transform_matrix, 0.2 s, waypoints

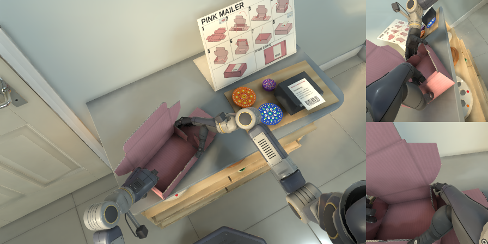R 510 -53 44, -20 79 -58, 98 16 -12, 96, tips 25 -25 115, 24 127 112, 3 131 115, -12 122 112, -28 116 93. L 433 118 38, 20 -12 -97, -35 92 -18, 5, tips 16 -34 123, 17 -53 121, 5 -54 73, -10 -43 56, -22 -41 51. Base. Camera 166 83 915, 43 -17 -89, -46 -88 -6
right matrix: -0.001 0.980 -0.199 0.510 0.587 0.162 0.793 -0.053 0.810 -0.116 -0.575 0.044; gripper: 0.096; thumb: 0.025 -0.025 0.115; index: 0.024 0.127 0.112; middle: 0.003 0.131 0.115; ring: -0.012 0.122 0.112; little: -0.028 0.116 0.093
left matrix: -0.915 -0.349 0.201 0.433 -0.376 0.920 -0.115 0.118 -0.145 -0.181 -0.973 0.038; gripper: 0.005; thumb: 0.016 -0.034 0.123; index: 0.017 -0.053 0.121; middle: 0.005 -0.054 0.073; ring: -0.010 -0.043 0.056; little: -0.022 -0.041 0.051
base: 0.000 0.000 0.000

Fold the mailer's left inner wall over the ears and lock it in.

right matrix: -0.012 0.981 -0.196 0.509 0.586 0.166 0.793 -0.052 0.810 -0.105 -0.576 0.042; thumb: 0.021 -0.021 0.117; index: 0.023 0.121 0.116; middle: 0.003 0.132 0.114; little: -0.028 0.118 0.092
left matrix: -0.912 -0.329 0.246 0.433 -0.384 0.895 -0.226 0.117 -0.145 -0.301 -0.943 0.039; gripper: 0.000; thumb: 0.021 -0.067 0.107; index: 0.020 -0.043 0.116; middle: 0.006 -0.048 0.069
